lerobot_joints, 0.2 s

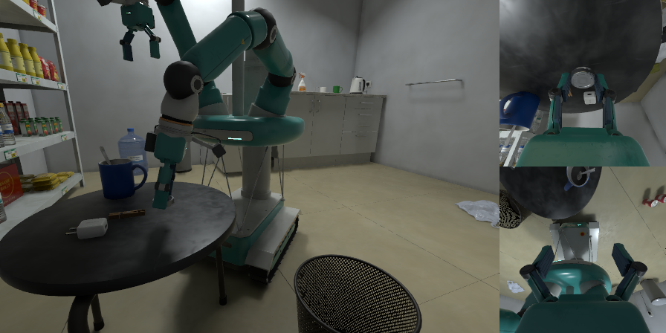R joints -23 27 91 -19 72 31, 475 -95 841, 0 0 -100, 0 -100 0, 96. L joints 2 71 58 -13 43 130, 662 143 529, 14 -19 -97, 82 57 0, 43. Torso joints 322. Camera 989 493 709, -88 -41 -25, -42 91 1
{"right_j1.pos": -23.1, "right_j2.pos": 26.5, "right_j3.pos": 90.8, "right_j4.pos": -19.3, "right_j5.pos": 71.9, "right_j6.pos": 30.6, "right_grip.pos": 100, "left_j1.pos": 2.0, "left_j2.pos": 71.4, "left_j3.pos": 58.5, "left_j4.pos": -12.7, "left_j5.pos": 42.6, "left_j6.pos": 130.0, "left_grip.pos": 44, "t1.pos": 322.1}

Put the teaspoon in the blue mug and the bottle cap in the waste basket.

{"right_j1.pos": -23.1, "right_j2.pos": 26.5, "right_j3.pos": 90.8, "right_j4.pos": -19.4, "right_j5.pos": 71.9, "right_j6.pos": 30.6, "right_grip.pos": 100, "left_j1.pos": 5.6, "left_j2.pos": 65.1, "left_j3.pos": 68.2, "left_j4.pos": -15.0, "left_j5.pos": 39.5, "left_j6.pos": 133.7, "left_grip.pos": 35, "t1.pos": 321.9}
